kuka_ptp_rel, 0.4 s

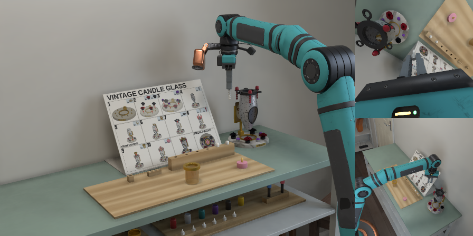R joints -2 16 70 0 94 -58, 816 31 1057, 0 1 -100, -87 50 0, 12. Camera -759 833 1424, 90 -34 -27, -36 -93 -4

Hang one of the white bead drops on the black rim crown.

PTP_REL {A1 3.22, A2 3.76, A3 -7.67, A4 0.02, A5 3.88, A6 -3.21}
GRIP(0.0)
